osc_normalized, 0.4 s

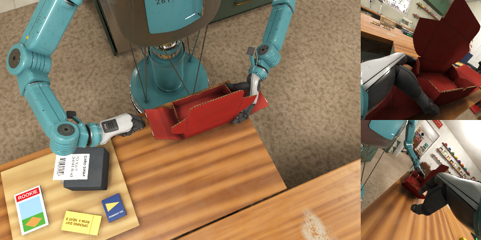R 452 -258 89, 1 38 -92, 1 92 38, 22, tips 16 21 124, 16 72 125, 6 44 74. L 460 61 23, -3 -93 -37, -100 5 -3, 96, tips 14 24 117, 22 -116 120, 6 -107 126. Base. Camera 784 -237 930, -34 13 -93, 37 93 -1

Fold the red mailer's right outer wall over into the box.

[0.001, 0.006, -0.067, 0.000, 0.000, 0.000, 0.56, 0.000, 0.000, 0.000, 0.000, 0.000, 0.000, 0.000, 0.000, 0.000, 0.005, 0.000, -0.001, 0.000, 0.000, 0.000, -1.00, 0.003, 0.001, 0.001, 0.006, -0.009, -0.006, 0.000, 0.000, 0.000, 0.000, 0.000, 0.000]
